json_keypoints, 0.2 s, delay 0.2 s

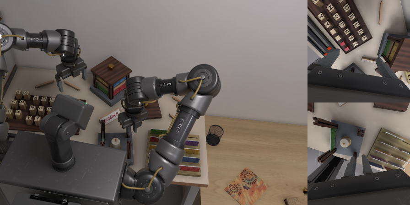R 375 -152 158, 0 1 -100, 64 -77 0, 20. L 541 150 200, 0 0 -100, 78 -62 0, 110. Base. Camera -411 -260 1266, 65 3 -76, 15 -98 10
{"right": {"points": [374.6, -152.7, 278.2, 362.0, -136.8, 158.3, 387.6, -167.3, 158.2]}, "left": {"points": [540.9, 150.3, 320.3, 591.3, 109.2, 200.4, 489.8, 190.5, 200.3]}, "base": [0.0, 0.0, 0.000]}

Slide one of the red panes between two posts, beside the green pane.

{"right": {"points": [372.4, -234.8, 282.7, 355.2, -224.7, 162.7, 389.0, -245.8, 162.7]}, "left": {"points": [540.6, 150.2, 320.5, 591.1, 109.2, 200.6, 489.6, 190.4, 200.5]}}
